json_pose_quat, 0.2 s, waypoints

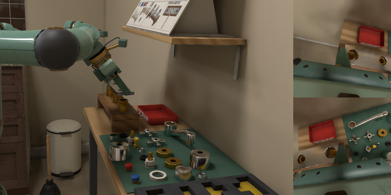R 552 -186 134, 62 -2 -79, -2 -100 2, 0. L 550 91 137, 62 3 -78, 2 -100 -3, 0. Base. Camera 298 -1183 385, 30 92 -25, 95 -30 4
{"right": {"position": [0.552, -0.186, 0.134], "rotation": [0.011, 0.945, -0.006, 0.326], "gripper": 0.000}, "left": {"position": [0.550, 0.091, 0.137], "rotation": [0.016, -0.944, -0.002, -0.329], "gripper": 0.000}, "base": [0.000, 0.000, 0.000]}

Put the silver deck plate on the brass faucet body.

{"right": {"position": [0.551, -0.179, 0.123], "rotation": [-0.002, 0.945, 0.001, 0.328]}, "left": {"position": [0.548, 0.082, 0.125], "rotation": [0.001, -0.945, 0.001, -0.327]}}
